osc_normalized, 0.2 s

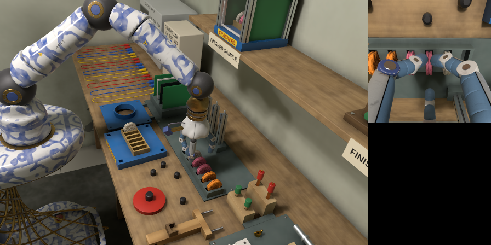R 528 -243 79, 0 0 -100, 50 87 0, 43, tips 0 -12 147, 8 5 147, -58 33 147. Base. Camera 168 -888 737, 36 72 -59, 91 -40 7

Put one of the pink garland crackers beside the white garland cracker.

[0.003, -0.001, -0.032, 0.000, 0.000, 0.000, 0.39, 0.000, 0.000, 0.000, 0.000, 0.000, 0.000, 0.000, 0.000, 0.000, 0.000, 0.000, 0.000]
